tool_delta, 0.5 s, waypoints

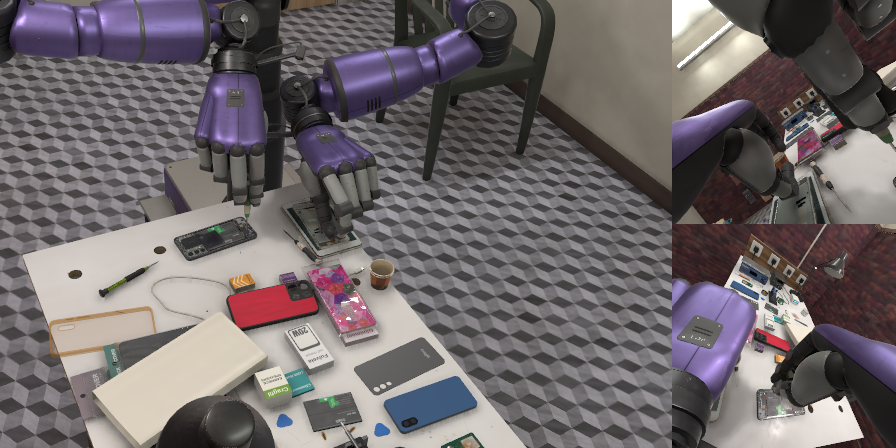R -97 1015 1307, 3 100 -8, 7 -8 -99, 0, tips 28 73 217, 42 90 220, 10 88 218, -18 75 98, -39 73 89. L 93 1066 1246, 25 78 -57, -31 62 72, 12, tips 29 -54 196, 30 -110 198, 11 -76 130, -17 -70 116, -37 -69 104. Camera 1126, 5 64 77, 100 -8 0

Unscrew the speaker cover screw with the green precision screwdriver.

R500499510t500509497i498494498m500497498r499500500l501500500 L500500500500500500499t500500500i500500500m500500500r500500500l500500499
